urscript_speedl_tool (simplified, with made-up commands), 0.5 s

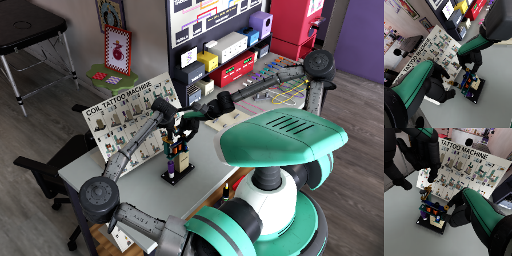R -28 889 992, -30 90 -31, -77 -4 64, 3, tips 15 34 124, 16 60 125, 6 45 63, -10 43 56, -22 42 51. L -85 814 937, 3 100 4, 21 4 -98, 20, tips 15 -22 124, 15 -71 126, 6 -43 74, -10 -40 66, -22 -39 60. Base. Camera 1950, 0 65 76, 100 0 0

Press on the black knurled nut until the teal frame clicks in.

right: speedl(in_tool([0.000, 0.000, 0.000, 0.00, 0.00, 0.00]), a=5)
right: rq_move(255)
right: set_thumb([0.000, 0.000, 0.000])
right: set_index([0.000, 0.000, 0.000])
right: set_middle([0.000, 0.000, 0.000])
right: set_ring([0.000, 0.000, 0.000])
right: set_little([0.000, 0.000, 0.000])
left: speedl(in_tool([0.024, -0.001, 0.004, 0.07, 0.00, 0.41]), a=5)
left: rq_move(202)
left: set_thumb([0.000, 0.000, 0.000])
left: set_index([0.000, 0.000, 0.000])
left: set_middle([0.000, 0.000, 0.000])
left: set_ring([0.000, 0.000, 0.000])
left: set_little([0.000, 0.000, 0.000])
set_base([0.000, 0.000, 0.000])
